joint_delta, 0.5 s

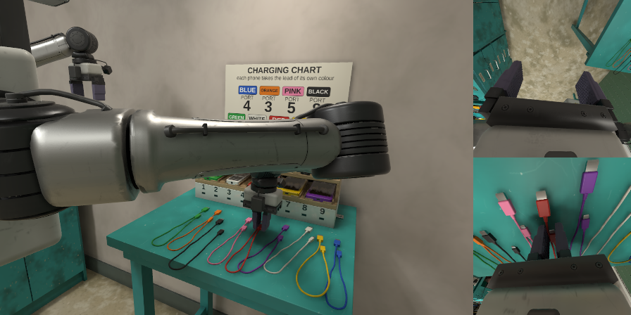R joints 94 45 -113 100 89 -69 46, 527 -250 32, 0 0 -100, 14 -99 0, 14. L joints 127 68 -97 113 114 -110 57, 400 366 358, 0 1 -100, 16 -99 -1, 94. Torso joints 254. Base. Camera -54 -552 383, 80 54 -24, 56 -82 3

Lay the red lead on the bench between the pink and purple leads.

R481492498487487515501498 B500500500
